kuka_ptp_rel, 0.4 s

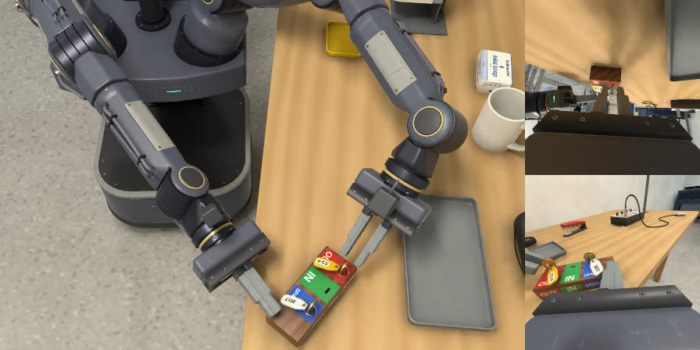R joints -31 87 0 25 44 2 118, 774 268 42, 77 60 -20, 61 -79 0, 0. L joints 30 49 15 39 16 67 -74, 697 398 56, 55 -50 -67, 67 74 0, 16. Torso joints 278. Camera 1036 247 784, -55 2 -83, 2 100 0

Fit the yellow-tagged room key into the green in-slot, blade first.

R: GRIP(0.2)
L: PTP_REL {A1 -0.67, A2 1.12, A3 -0.16, A4 -0.58, A5 -0.30, A6 -0.64, A7 0.16}
L: GRIP(13.4)
